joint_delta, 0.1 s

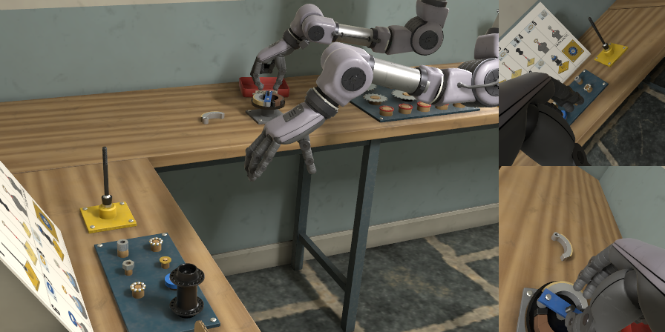R joints 2 1 96 -8 -62 14, 498 -297 878, 0 0 -100, 98 -22 0, 27, tips 15 26 124, 22 69 125, 5 68 125, -11 41 66, -27 37 59. L joints 22 22 83 23 -68 -3, 593 425 960, 0 0 -100, -100 0 0, 96, tips 15 12 123, 26 -105 124, 5 -106 125, -16 -106 122, -40 -102 103. Torso joints 570. Base. Camera 836 1590 1524, -14 -89 -43, -99 13 5

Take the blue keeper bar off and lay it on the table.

R498500470497532505496t500503499i500498500m500499499r500499500l500501499
